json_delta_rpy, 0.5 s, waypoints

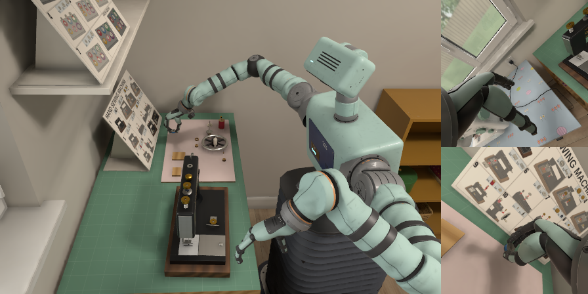R 548 -533 77, 0 0 -100, 96 -28 0, 15, tips 13 25 104, 20 52 105, 6 52 105. L 413 362 343, 0 0 -100, -100 0 0, 81, tips 13 10 103, 18 -89 104, 3 -90 105. Base. Camera 604 809 966, -16 -79 -59, -98 18 3

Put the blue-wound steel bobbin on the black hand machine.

{"right": {"position": {"x": -2.6, "y": 172.9, "z": 81.5}, "rotation": {"roll": 0.2, "pitch": -0.2, "yaw": 7.4}, "grip": 0.00, "thumb": {"thumb_x": 0.1, "thumb_y": 4.8, "thumb_z": -1.0}, "index": {"index_x": -0.4, "index_y": -1.9, "index_z": -0.5}, "middle": {"middle_x": 0.0, "middle_y": -2.8, "middle_z": -1.0}}, "left": {"position": {"x": 0.0, "y": 0.0, "z": 0.1}}, "base": {"forward": -0.1, "left": 0.0, "turn_left": 0.0}}
